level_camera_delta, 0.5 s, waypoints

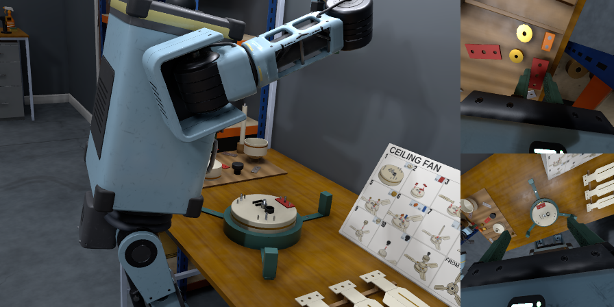R 262 137 1296, 0 100 0, 34 0 -94, 110. L -40 617 1800, 0 100 -1, -54 0 84, 27. Base. Camera 668, 2 34 94, 100 -6 0

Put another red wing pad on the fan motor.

R500500500 L601458338500518500487 B500500500
